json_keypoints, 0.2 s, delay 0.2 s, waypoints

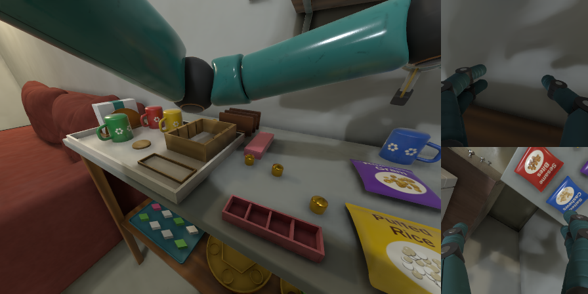R 426 -276 221, -1 -1 -100, 64 77 -1, 126, tips 0 -75 146, 12 74 147, -12 74 147. L 685 9 209, 99 -11 -10, 12 99 6, 75, tips 0 47 145, 12 -46 146, -12 -46 147. Base. Head 44 28. Camera 166 63 193, 64 61 -47, 69 -72 0
{"right": {"points": [427.6, -275.4, 341.3, 380.0, -332.4, 222.1, 472.8, -219.6, 220.6], "thumb": [0.0, -74.9, 145.6], "index": [11.5, 73.7, 146.7], "middle": [-11.5, 73.7, 146.7]}, "left": {"points": [566.2, 22.2, 221.4, 690.4, 56.2, 211.8, 679.2, -38.3, 206.1], "thumb": [0.0, 46.6, 145.3], "index": [11.5, -45.7, 146.5], "middle": [-11.5, -46.0, 146.8]}, "base": [0.0, 0.0, 0.000], "head": [0.767, 0.489]}

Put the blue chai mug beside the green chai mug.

{"right": {"points": [426.6, -276.4, 341.2, 379.0, -333.3, 221.9, 471.8, -220.5, 220.6], "index": [11.5, 73.6, 146.8], "middle": [-11.5, 73.6, 146.8]}, "left": {"points": [578.7, -29.1, 206.3, 681.7, 33.7, 159.9, 701.3, -58.4, 177.9], "thumb": [0.0, 47.3, 145.3], "index": [11.5, -46.0, 146.5], "middle": [-11.5, -46.5, 146.7]}, "base": [-0.3, 0.3, 0.000], "head": [0.766, 0.489]}
